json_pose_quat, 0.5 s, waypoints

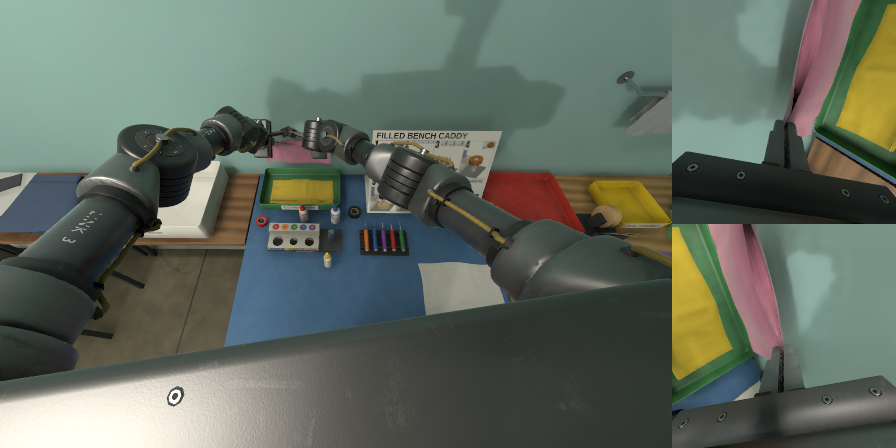R 802 -59 209, 70 -11 -71, 70 -11 71, 3. L 830 116 211, 70 -11 -71, -70 12 -70, 3. Camera 118 -10 805, 51 -7 -86, -14 -99 0
{"right": {"position": [0.802, -0.059, 0.209], "rotation": [0.291, 0.703, 0.600, 0.247], "gripper": 0.003}, "left": {"position": [0.830, 0.116, 0.211], "rotation": [0.248, -0.599, 0.705, -0.289], "gripper": 0.003}}

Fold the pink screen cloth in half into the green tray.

{"right": {"position": [0.801, -0.059, 0.164], "rotation": [0.290, 0.703, 0.600, 0.247], "gripper": 0.002}, "left": {"position": [0.830, 0.116, 0.165], "rotation": [0.248, -0.599, 0.704, -0.289], "gripper": 0.004}}
